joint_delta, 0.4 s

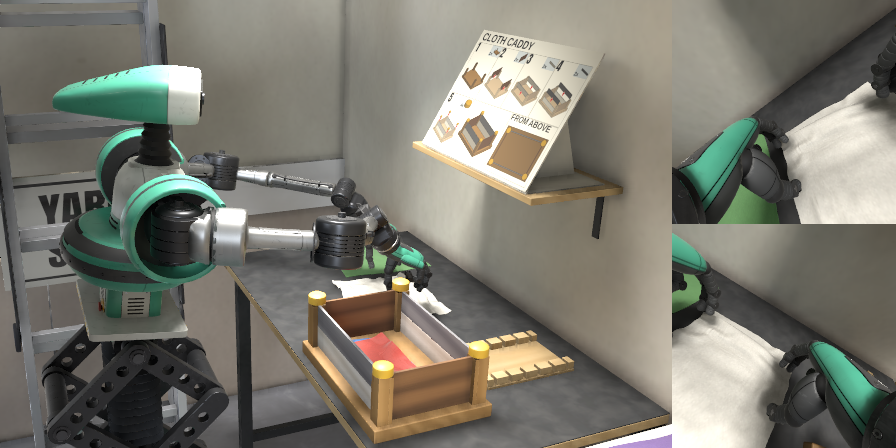R joints 93 19 -100 79 -129 59 -100, 625 5 872, 2 11 -99, 100 -6 2, 57, tips 15 11 124, 24 83 125, 6 83 126, -10 40 66, -22 39 60. L joints 79 41 -80 80 53 -54 47, 656 182 864, 2 -8 -100, -100 2 -2, 58, tips 15 -11 124, 24 -83 125, 7 -83 125, -10 -40 66, -22 -39 60. Torso joints 242. Base. Camera -202 -1566 1660, 36 87 -34, 93 -37 2

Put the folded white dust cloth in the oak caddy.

R499498499503493511520501t500500500i501500500m500500500r500500500l500500500 L490528504547516512480501t500500500i500500500m500499500r500500500l501500500 B500500500
